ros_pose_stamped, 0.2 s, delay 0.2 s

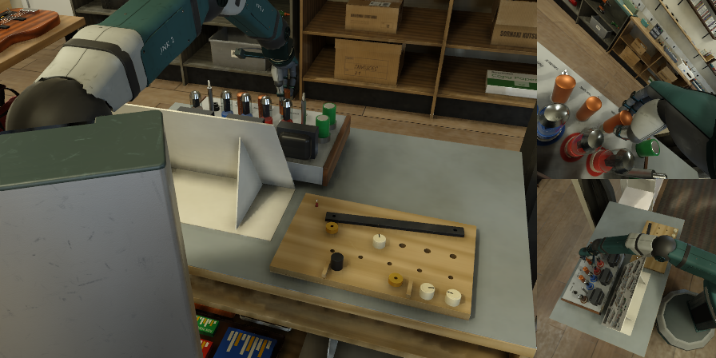R 705 -402 149, 0 0 -100, 84 -54 0, 23, tips 15 28 124, 24 66 125, 6 66 125. Base. Camera -492 -138 767, 80 -14 -59, -20 -98 -3
pose: {position: {x: 0.7054, y: -0.4018, z: 0.1494}, orientation: {x: 0.878, y: 0.479, z: -0.002, w: 0.000}}
gripper: {position: 0.0230}
thumb: {thumb_x: 0.0147, thumb_y: 0.0283, thumb_z: 0.1241}
index: {index_x: 0.0243, index_y: 0.0663, index_z: 0.1254}
middle: {middle_x: 0.0061, middle_y: 0.0663, middle_z: 0.1249}
base: {forward: 0.0000, left: 0.0000, turn_left: 0.000}

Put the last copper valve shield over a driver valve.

pose: {position: {x: 0.7056, y: -0.4021, z: 0.1232}, orientation: {x: 0.878, y: 0.479, z: -0.002, w: 0.001}}
gripper: {position: 0.0084}
thumb: {thumb_x: 0.0158, thumb_y: 0.0365, thumb_z: 0.1217}
index: {index_x: 0.0235, index_y: 0.0613, index_z: 0.1243}
middle: {middle_x: 0.0060, middle_y: 0.0623, middle_z: 0.1237}
base: {forward: -0.0001, left: 0.0000, turn_left: 0.000}
